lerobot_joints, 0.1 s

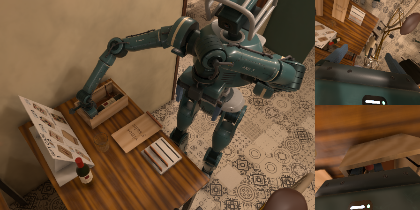R joints 59 58 -98 54 -86 57 8, 428 -532 791, -7 -5 -100, -20 -98 6, 27. L joints 135 8 -103 48 128 -115 44, 476 78 1420, 0 0 -100, 0 100 0, 110. Torso joints 500. Base. Camera 936 234 2025, -52 -33 -79, -57 82 4
{"right_j1.pos": 59.0, "right_j2.pos": 57.6, "right_j3.pos": -97.8, "right_j4.pos": 53.5, "right_j5.pos": -86.1, "right_j6.pos": 56.8, "right_j7.pos": 8.2, "right_grip.pos": 25, "left_j1.pos": 135.0, "left_j2.pos": 7.9, "left_j3.pos": -102.6, "left_j4.pos": 48.3, "left_j5.pos": 128.3, "left_j6.pos": -114.9, "left_j7.pos": 44.0, "left_grip.pos": 100, "t1.pos": 499.7, "forward.pos": 0.0, "left.pos": 0.0, "turn_left.pos": 0.0}

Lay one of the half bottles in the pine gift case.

{"right_j1.pos": 58.9, "right_j2.pos": 58.0, "right_j3.pos": -97.8, "right_j4.pos": 54.1, "right_j5.pos": -86.2, "right_j6.pos": 56.5, "right_j7.pos": 8.5, "right_grip.pos": 0, "left_j1.pos": 135.0, "left_j2.pos": 8.0, "left_j3.pos": -102.6, "left_j4.pos": 48.4, "left_j5.pos": 128.3, "left_j6.pos": -114.9, "left_j7.pos": 44.1, "left_grip.pos": 100, "t1.pos": 499.7, "forward.pos": -0.1, "left.pos": 0.3, "turn_left.pos": 0.0}
